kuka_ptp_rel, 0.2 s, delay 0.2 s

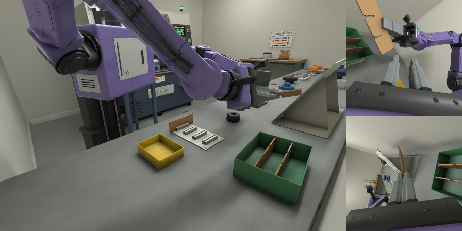R joints 135 30 20 109 124 -35 75, 621 -101 1069, 69 68 -27, 21 -53 -82, 2. L joints 79 44 86 90 17 -53 133, 537 2 1074, -2 -100 0, -72 1 69, 24. Torso joints 771. Base. Camera 574 -591 1196, -39 84 -38, 91 41 -3

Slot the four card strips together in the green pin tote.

R: PTP_REL {A1 -0.51, A2 -4.13, A3 3.06, A4 -5.60, A5 -5.52, A6 18.57, A7 -1.41}
R: GRIP(0.0)
L: PTP_REL {A1 5.24, A2 0.67, A3 -3.19, A4 5.06, A5 -8.81, A6 -1.14, A7 1.65}
SET_torso({t1 -3.4})
